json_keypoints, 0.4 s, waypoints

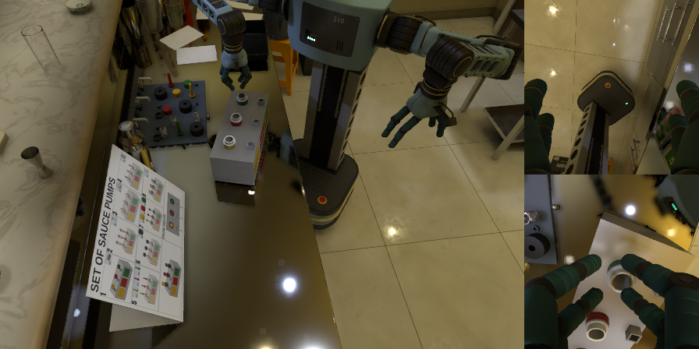R 344 -218 197, -1 1 -100, -69 73 1, 17, tips 18 -17 131, 19 16 131, -19 17 131, -19 -16 131. L 422 380 337, 0 0 -100, 73 -69 0, 112, tips 19 66 131, 19 -66 131, -19 -66 131, -19 66 131. Base. Camera 1162 379 1000, -52 -31 -80, -51 86 0
{"right": {"points": [344.9, -218.5, 317.2, 356.7, -231.2, 197.0, 331.6, -204.6, 197.3], "thumb": [18.5, -16.5, 131.1], "index": [18.6, 16.3, 131.2], "middle": [-18.6, 16.7, 130.9], "ring": [-18.6, -16.4, 131.2]}, "left": {"points": [422.9, 379.9, 457.4, 470.1, 334.3, 337.2, 374.5, 424.9, 337.5], "thumb": [18.6, 66.1, 131.0], "index": [18.6, -66.1, 131.1], "middle": [-18.6, -66.1, 131.1], "ring": [-18.6, 66.1, 131.0]}, "base": [0.0, 0.0, 0.000]}

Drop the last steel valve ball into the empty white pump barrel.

{"right": {"points": [351.4, -248.6, 307.2, 368.5, -254.5, 187.1, 333.5, -243.0, 187.2], "thumb": [18.5, -17.0, 131.1], "index": [18.6, 16.1, 131.2], "middle": [-18.6, 16.9, 130.9], "ring": [-18.6, -17.0, 131.1]}, "left": {"points": [422.8, 379.4, 457.6, 470.0, 333.9, 337.4, 374.5, 424.5, 337.7]}, "base": [0.0, -0.2, 0.000]}
